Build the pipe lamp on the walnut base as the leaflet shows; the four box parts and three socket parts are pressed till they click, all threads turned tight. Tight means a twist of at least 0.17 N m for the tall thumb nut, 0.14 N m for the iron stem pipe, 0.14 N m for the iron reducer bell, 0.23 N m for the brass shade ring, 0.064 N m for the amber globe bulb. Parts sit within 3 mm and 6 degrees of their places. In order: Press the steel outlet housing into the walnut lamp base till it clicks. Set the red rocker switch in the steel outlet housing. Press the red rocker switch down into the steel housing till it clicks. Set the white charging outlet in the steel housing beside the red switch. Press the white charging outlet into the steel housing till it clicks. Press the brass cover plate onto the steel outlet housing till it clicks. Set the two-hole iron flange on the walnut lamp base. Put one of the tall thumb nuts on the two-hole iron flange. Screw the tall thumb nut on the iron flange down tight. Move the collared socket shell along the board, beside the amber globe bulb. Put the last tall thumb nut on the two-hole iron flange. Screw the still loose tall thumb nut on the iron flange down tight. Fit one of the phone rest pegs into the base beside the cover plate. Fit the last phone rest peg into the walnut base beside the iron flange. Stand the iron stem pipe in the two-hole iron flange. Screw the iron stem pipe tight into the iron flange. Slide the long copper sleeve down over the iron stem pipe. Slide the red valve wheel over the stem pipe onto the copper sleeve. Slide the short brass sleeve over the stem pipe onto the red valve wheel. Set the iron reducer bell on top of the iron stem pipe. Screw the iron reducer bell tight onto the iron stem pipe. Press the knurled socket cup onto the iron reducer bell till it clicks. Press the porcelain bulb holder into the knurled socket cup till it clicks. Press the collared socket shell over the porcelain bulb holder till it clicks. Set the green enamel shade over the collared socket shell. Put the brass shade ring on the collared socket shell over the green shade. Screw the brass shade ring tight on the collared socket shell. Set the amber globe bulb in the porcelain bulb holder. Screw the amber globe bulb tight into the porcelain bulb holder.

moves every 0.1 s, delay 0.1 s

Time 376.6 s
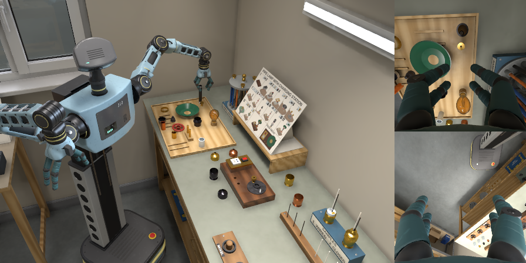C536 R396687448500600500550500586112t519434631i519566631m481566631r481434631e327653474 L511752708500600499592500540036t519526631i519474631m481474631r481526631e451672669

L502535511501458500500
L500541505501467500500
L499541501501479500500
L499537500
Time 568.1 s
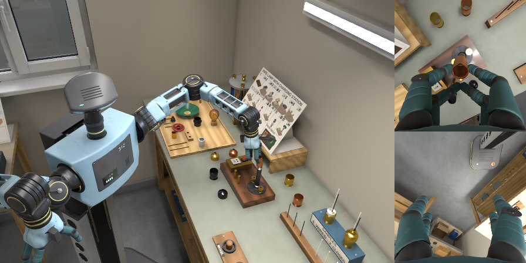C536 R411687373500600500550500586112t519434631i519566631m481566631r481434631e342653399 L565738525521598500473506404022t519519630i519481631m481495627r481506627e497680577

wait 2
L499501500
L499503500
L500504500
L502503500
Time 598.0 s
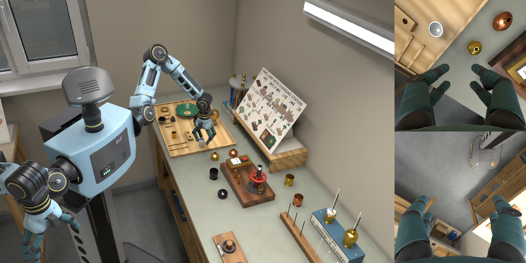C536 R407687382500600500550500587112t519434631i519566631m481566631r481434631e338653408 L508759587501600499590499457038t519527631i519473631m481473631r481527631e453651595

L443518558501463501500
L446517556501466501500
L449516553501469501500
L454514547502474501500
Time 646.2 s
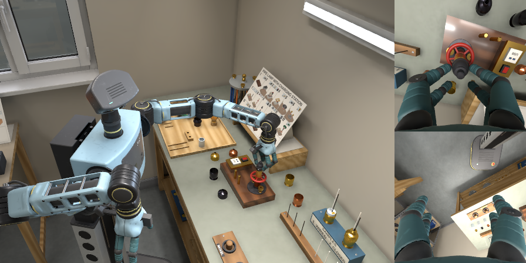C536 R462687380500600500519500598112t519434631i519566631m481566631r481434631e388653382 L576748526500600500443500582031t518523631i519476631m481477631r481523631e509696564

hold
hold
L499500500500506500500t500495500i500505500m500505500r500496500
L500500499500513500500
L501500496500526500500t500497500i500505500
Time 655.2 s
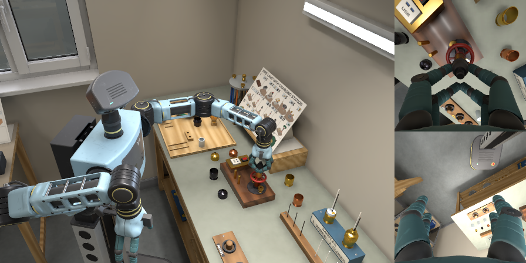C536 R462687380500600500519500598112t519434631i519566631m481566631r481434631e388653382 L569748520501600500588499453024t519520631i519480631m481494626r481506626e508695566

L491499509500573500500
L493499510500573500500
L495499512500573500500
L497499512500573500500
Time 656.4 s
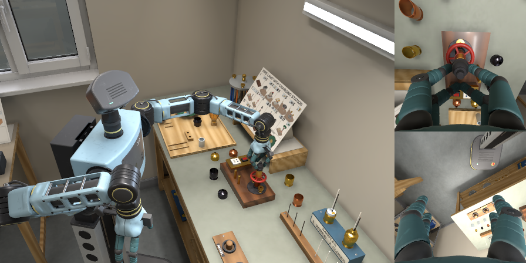C536 R462687380500600500519500598112t519434631i519566631m481566631r481434631e388653382 L571749528500600500401500485024t519520631i519480631m481494626r481506626e506696570

L507499500500548500500
L504499500500530500500
L501499500
hold
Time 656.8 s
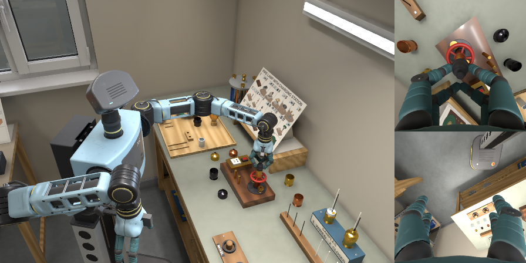C536 R462687380500600500519500598112t519434631i519566631m481566631r481434631e388653382 L573749528499600500404499528024t519520631i519480631m481494626r481506626e507696568

hold
hold
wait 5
L498499500500497499500t500492497i501513496m500504498r500496498
L497499500500491499500t500501500i500501500m500499500r500499500
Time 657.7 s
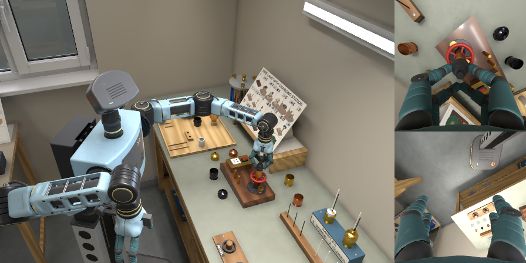C536 R462687380500600500519500598112t519434631i519566631m481566631r481434631e388653382 L573749528500600500404500528024t519520631i519480631m481494626r481506626e507696568

L495499500500478500500t500502500i500498500m500498500r500502500
L493499500500464500500t500504500i500496500m500496500r500504500e498496505
L491499500500449500500
L489499499500438500500
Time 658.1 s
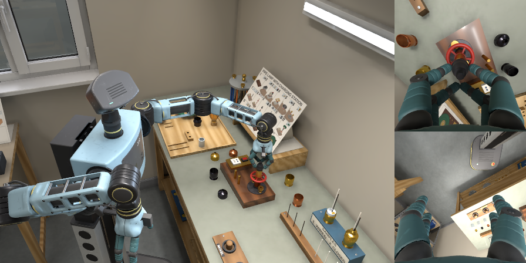C536 R462687380500600500519500598112t519434631i519566631m481566631r481434631e388653382 L572749528500600500400500509030t519523631i519477631m481492626r481508626e507695569

L489499497500432500500t500499500
L489499495500429500500i500501499m500493502r500507502
L491499493500428500500t500499500m500490503r500510503
L492500491500427500500i500501500m500489504r500511504
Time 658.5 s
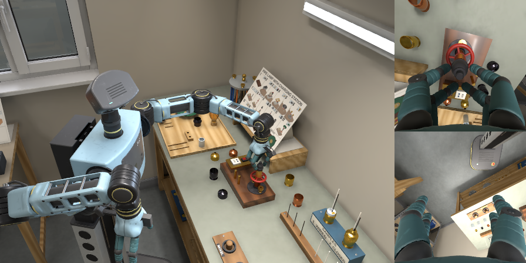C536 R462687380500600500519500598112t519434631i519566631m481566631r481434631e388653382 L569748527500600500420500440032t519524631i519476631m481489627r481511627e506695571

L494500490500427500500
L496500489500427500500
L499499489500428500500r500503501
L501499490500428500500
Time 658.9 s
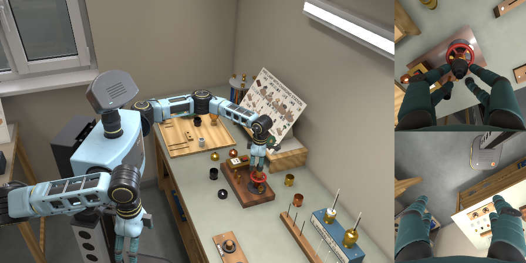C536 R462687380500600500519500598112t519434631i519566631m481566631r481434631e388653382 L567748523500600500501500400031t519523631i519476631m481479630r481521630e506695570

L504499490500428500500m500499500r500501500
L506500491500427500500
L508500493500427499500m500499500r500501500
L509499495500427499500
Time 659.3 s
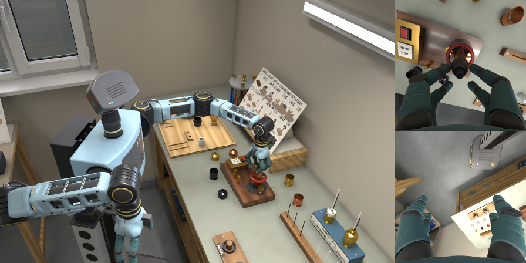C536 R462687380500600500519500598112t519434631i519566631m481566631r481434631e388653382 L568748520499600500567500426031t519523631i519476631m481478631r481523631e507696567

L510499498500428499500
L510499499500428500500e503497488
L510499502500428500500m500499500
L510499504500427500500
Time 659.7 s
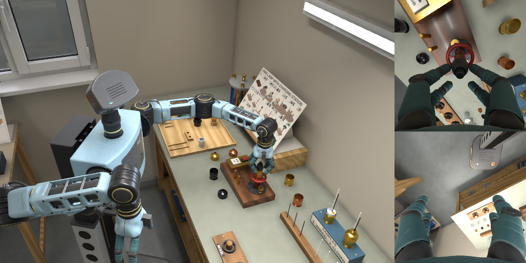C536 R462687380500600500519500598112t519434631i519566631m481566631r481434631e388653382 L572748519500600500599500510031t519523631i519476631m481477631r481523631e509695562

L509500507500427500500
L507500508500429500500
L505500508500440500500
L503499507500453500500
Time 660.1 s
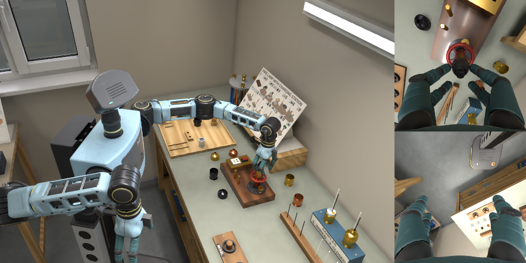C536 R462687380500600500519500598112t519434631i519566631m481566631r481434631e388653382 L575748520500600500568500574031t519524631i519476631m481477631r481523631e509695560

L501499505500471500500
hold
hold
hold
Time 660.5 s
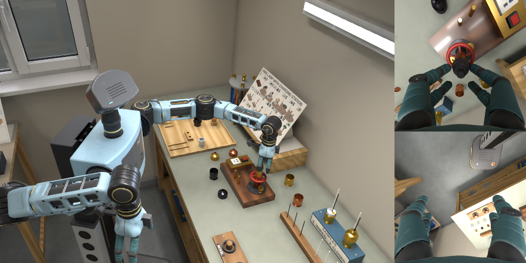C536 R462687380500600500519500598112t519434631i519566631m481566631r481434631e388653382 L576748522500600500531501595031t519524631i519476631m481477631r481523631e510695560

hold
L499500501500501500500t500495500i500505500m500504500r500496500
L498500500500506500500
L498500499500513500500t500498500i500505500r500496500
L497499497500524500500t500501500i500501500m500504501r500496501
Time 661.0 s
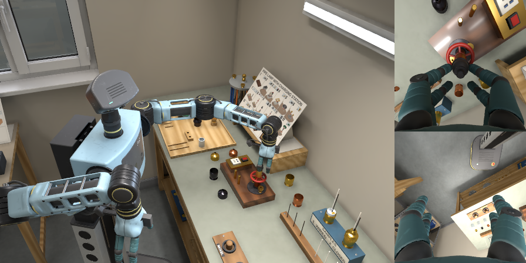C536 R462687380500600500519500598112t519434631i519566631m481566631r481434631e388653382 L576748522500600500532500595027t519521631i519478631m481479631r481521631e510695560

L496499495500534500500m500504501r500496501
L495499495500541499500t500495499i500507498m500504499r500496499
L494500495500544499500t500489497i500516495m500511495r500488495
L493500496500545500500t500483494i500523490m500518491r500481491
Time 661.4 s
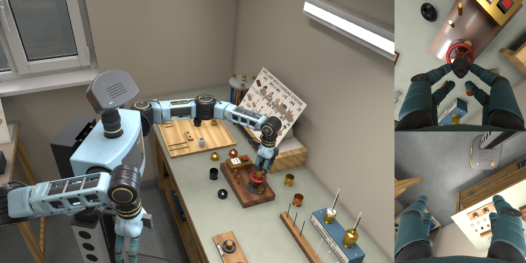C536 R462687380500600500519500598112t519434631i519566631m481566631r481434631e388653382 L575748521500600500561500579028t519523631i519479632m481483631r481517631e510695560

L493500496500545500500t500483494i500525490m500517492r500483492
L492499497500545500500t500483494i500525490
L492499498500545500500
L491499499500545500500
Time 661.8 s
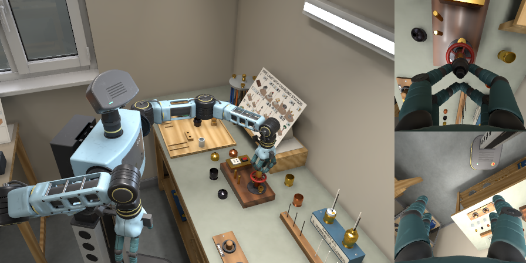C536 R462687380500600500519500598112t519434631i519566631m481566631r481434631e388653382 L573749519500600500595500533024t519520631i519480631m481494626r481505626e509695562

L491499500500545500500
L491499501500544500500
L491499502500544500500
L492499503500545500500
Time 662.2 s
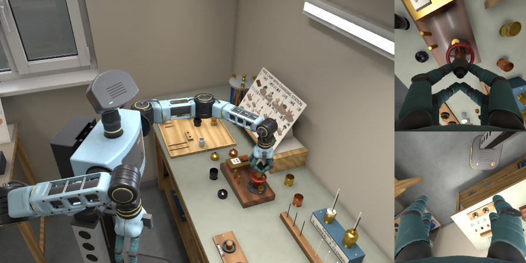C536 R462687380500600500519500598112t519434631i519566631m481566631r481434631e388653382 L571749519500600500598500482024t519520631i519480631m481494626r481505626e508696564

L492499504500545500500
L492499504500545500500
L493499505500545500500
L494499506500545500500
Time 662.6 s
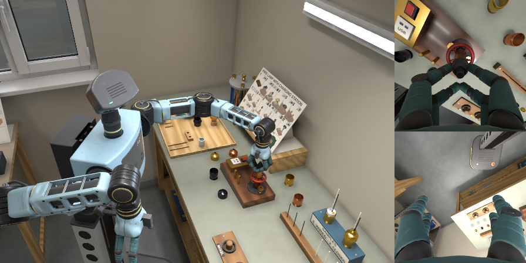C536 R462687380500600500519500598112t519434631i519566631m481566631r481434631e388653382 L568749520500600500577500436024t519520631i519480631m481494626r481505626e507696567

L495499507500545500500
L495499507500543500500
L496499506500537500500
L497499506500531500500
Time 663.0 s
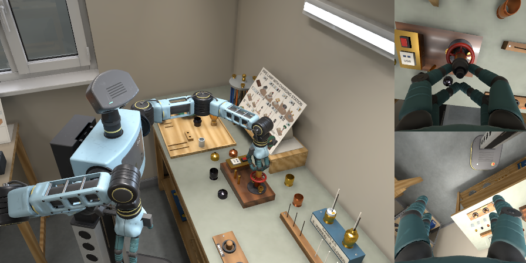C536 R462687380500600500519500598112t519434631i519566631m481566631r481434631e388653382 L567749522500600500541500409024t519520631i519480631m481494626r481505626e507696569

L498499505500527500500
L499499505500526500500
L499499505500526500500
L499499504500523500500
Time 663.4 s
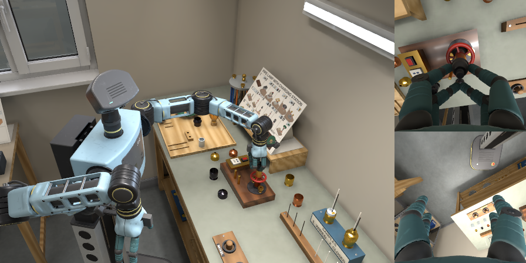C536 R462687380500600500519500598112t519434631i519566631m481566631r481434631e388653382 L567749523500600500504500400024t519520631i519480631m481494626r481505626e506696571

L499499503500515500500
hold
hold
hold
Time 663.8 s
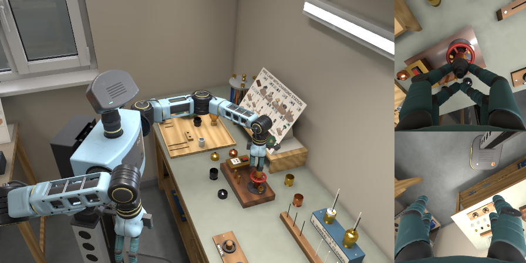C536 R462687380500600500519500598112t519434631i519566631m481566631r481434631e388653382 L567749524500600501487501401024t519520631i519480631m481494626r481505626e506696571

L499499501500501500500i501527488m500509496r500491495
L499499501499505500500t500479491i500533483m500515492r500485491
L499499502499512500500t500478491i500534483m500516491r500484491
L500499503500517500500
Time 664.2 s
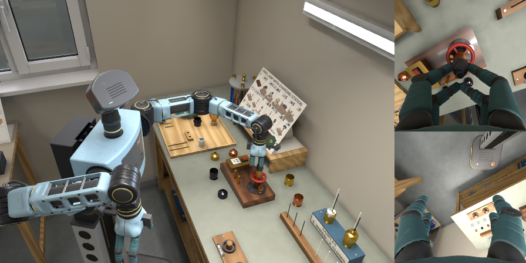C536 R462687380500600500519500598112t519434631i519566631m481566631r481434631e388653382 L567749524500600500484500401024t519520631i519480631m481494626r481505626e506696571

L500499504500520499500
L500499504500520499500
L500499504500521500500
L501499504500521500500
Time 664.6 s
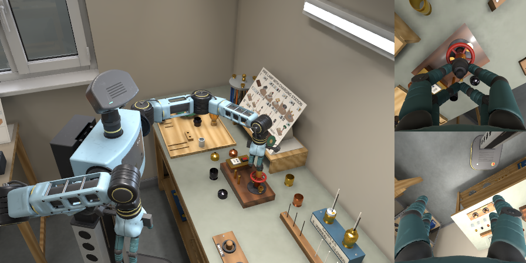C536 R462687380500600500519500598112t519434631i519566631m481566631r481434631e388653382 L567749526500600500460500408024t519520631i519480631m481494626r481505626e505696572

L501499504500521500500
L500499503500516500500
hold
hold
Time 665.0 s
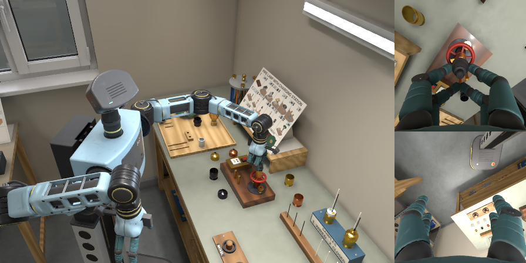C536 R462687380500600500519500598112t519434631i519566631m481566631r481434631e388653382 L567749526500600500444500417024t519520631i519480631m481494626r481505626e505696572

hold
hold
L499499501499502500500
L500499502499509500500
L501499503499517500500
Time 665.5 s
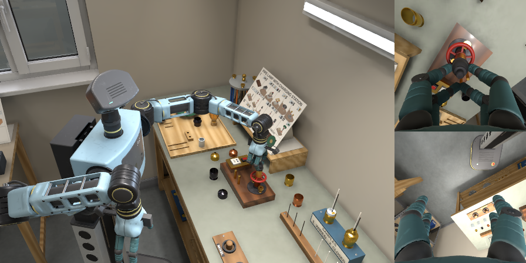C536 R462687380500600500519500598112t519434631i519566631m481566631r481434631e388653382 L568749527500600500442500419024t519520631i519480631m481494626r481505626e505696572

L502499503500522500500e501497498
L502499503500524499500
L502499503500524499500
L502499503500522500500i501534482m500516491
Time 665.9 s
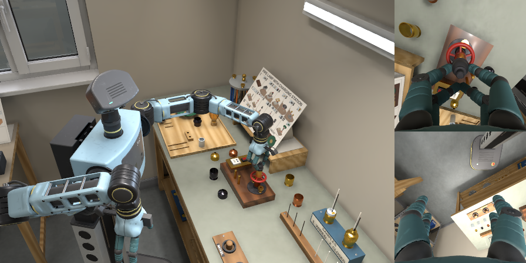C536 R462687380500600500519500598112t519434631i519566631m481566631r481434631e388653382 L568749528501600500422501438024t519520631i519480631m481494626r481505626e505695572

L501499502500515500500
L500499501500508500500
hold
hold
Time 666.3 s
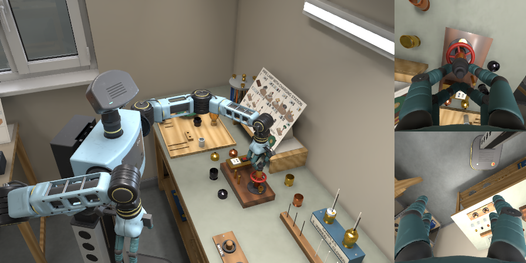C536 R462687380500600500519500598112t519434631i519566631m481566631r481434631e388653382 L569749528500600500414501449024t519520631i519480631m481495626r481505626e506695571

hold
L499499500500502500500
L500499501500507500500
L501499501500513500500
L502499502500517500500i501534482
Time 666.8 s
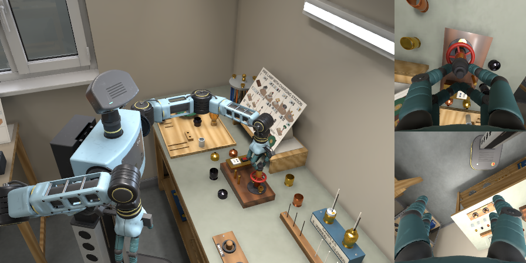C536 R462687380500600500519500598112t519434631i519566631m481566631r481434631e388653382 L569749528500600500412501452024t519520631i519480631m481495626r481505626e506695571

L502499502500519500500i501534482
L502499501499520500500i501534482
L502499501499520500500i501534482
L502499501500520500500i501534482
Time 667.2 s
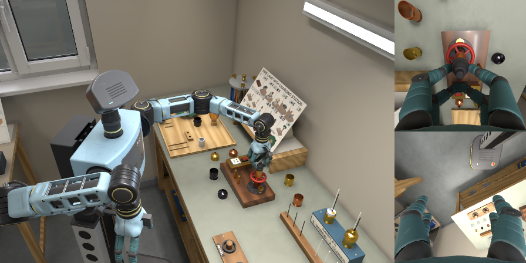C536 R462687380500600500519500598112t519434631i519566631m481566631r481434631e388653382 L570749528500600500403500475024t519520631i519480631m481495626r481505626e506695571

L502499501500518500500i501534482
Lt499478491i502534482
L500499500500506500500i502534482
Li502534482
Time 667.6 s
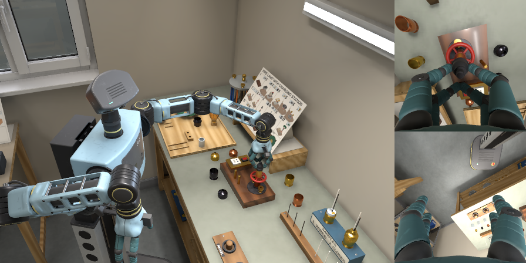C536 R462687380500600500519500598112t519434631i519566631m481566631r481434631e388653382 L571749529500600500401500490024t519520631i519480631m481495626r481505626e506695570

Li502534482
Li502534482
Lt499480492i502531485m500514492r500485492
Lt500491497i501515495m500507497r500493497
Lt500501500i500499500m500499500r500501500
Lt500503500i500497500m500497500r500503500
Lt500504500i500496500m500496500r500504500
Lt500512500i500488500m500482503r500518503
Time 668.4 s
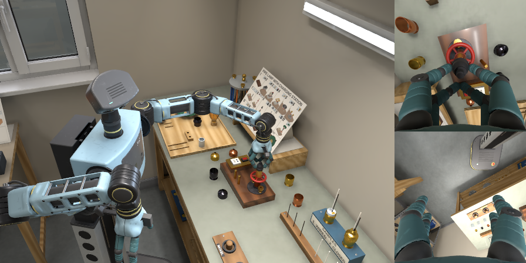C536 R462687380500600500519500598112t519434631i519566631m481566631r481434631e388653382 L571749529500600500400500491028t519522631i519478632m481493627r481507627e506695570

L499499501t500512500m500480504r500520504
Lt500506500i500493499m500481503r500519503
Lm500488502r500512502
Lr500507501
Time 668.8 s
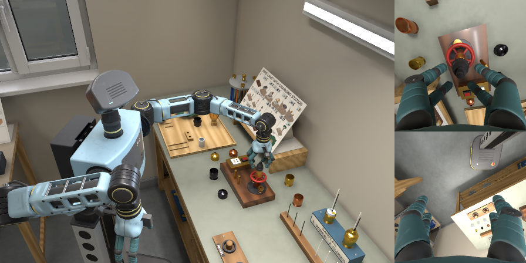C536 R462687380500600500519500598112t519434631i519566631m481566631r481434631e388653382 L571749529500600500400500491049t519533631i519468631m481473630r481526630e506695570

Lm500496501
hold
hold
L499494500r500501500
L499486500
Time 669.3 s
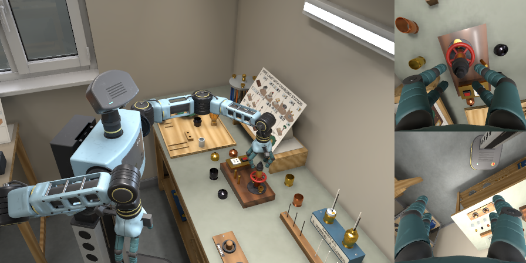C536 R462687380500600500519500598112t519434631i519566631m481566631r481434631e388653382 L571749529500600500400500491048t519532631i519468631m481468631r481531631e506695570

L498473500
L498463502500499500500
L488463513500493500500
L474471529500485500500
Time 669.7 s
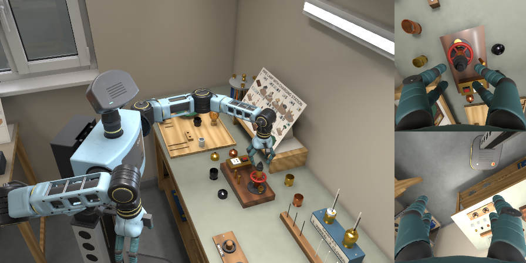C536 R462687380500600500519500598112t519434631i519566631m481566631r481434631e388653382 L571740529500600500400500490048t519532631i519468631m481468631r481531631e506691571

L460485545500478500500
L450498556500473500500
L446509561500469501500
L444515562500467501500
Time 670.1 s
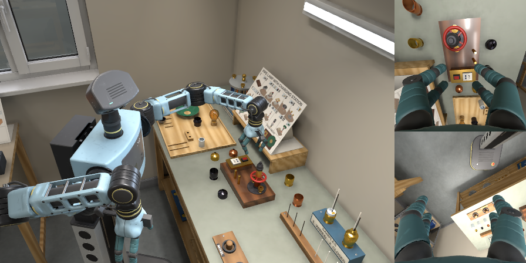C536 R462687380500600500519500598112t519434631i519566631m481566631r481434631e388653382 L559735543501600500406501467048t519532631i519468631m481468631r481532631e494692589

L445518561500466501500
L445519561500465501500
L445519561500464501500
L444519561499463501500
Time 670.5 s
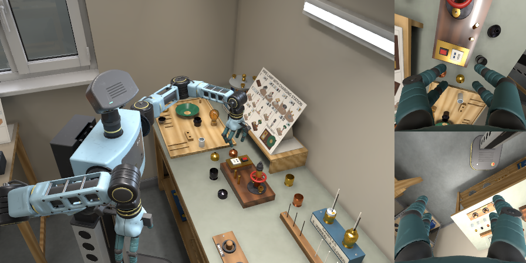C536 R462687380500600500519500598112t519434631i519566631m481566631r481434631e388653382 L541741563501600500425501433048t519532631i519468631m481468631r481532631e473694605

L444519561500462501500
L444519561500461501500e428501517
L444520560500460501500e428501510
L445519560500460501500e430502504
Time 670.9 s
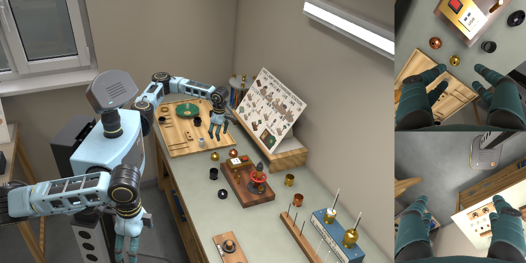C536 R462687380500600500520500598112t519434631i519566631m481566631r481434631e388653382 L525746580501600500455501411048t519532631i519468631m481468631r481532631e454694611

L445519560500461501500e432500497
L445519560500461501500e437500493
L445520560500461501500
L445519560500461501500
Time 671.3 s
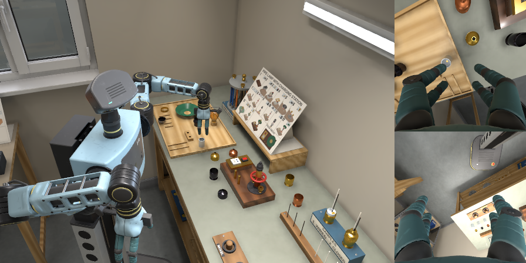C536 R462687380500600500519500598112t519434631i519566631m481566631r481434631e388653382 L507753600501600500499500400048t519532631i519468631m481468631r481532631e431694611

L445519560500462501500e456497485
L446518559501462501500e462500485
L446518559501463501500e467502485
L446519559501464500500e474504488
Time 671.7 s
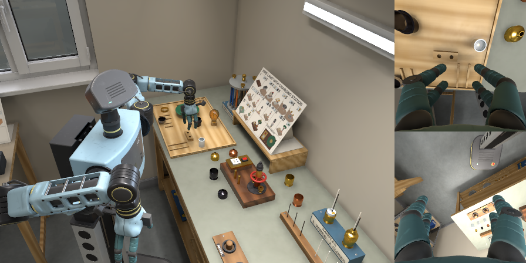C536 R461687380500600500519500598112t519434631i519566631m481566631r481434631e388653382 L489760620500600499542499409048t519532631i519468631m481468631r481532631e415693606

L446519560501465500500e480505488
L447519559501466500500e486504492
L450518557501469501500e494505496
L453517553501472501500e499507499
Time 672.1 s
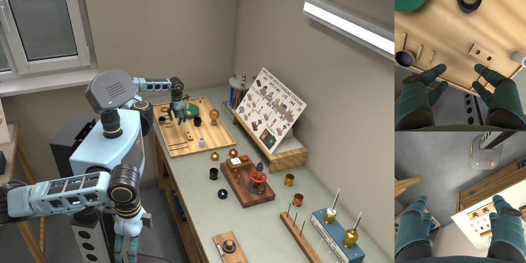C536 R461687380500600500519500598112t519434631i519566631m481566631r481434631e388653382 L469767642501600499578499438048t519532631i519468631m481468631r481532631e407695601

L458515547501476501500e502509501
L463514542501479501500
L469512536501483500500
L475509530501486500500
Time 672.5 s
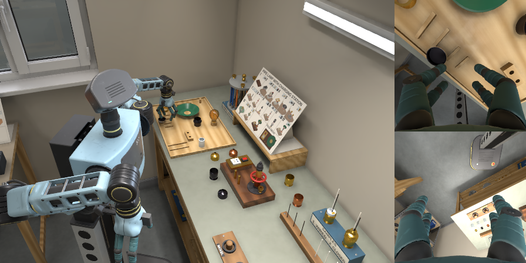C536 R461687380500600500519500598112t519434631i519566631m481566631r481434631e388653382 L455772658500600499592499462048t519532631i519468631m481468631r481532631e408698602

L481508523501491500500
L487506516
L492504510
L496502505501500501500
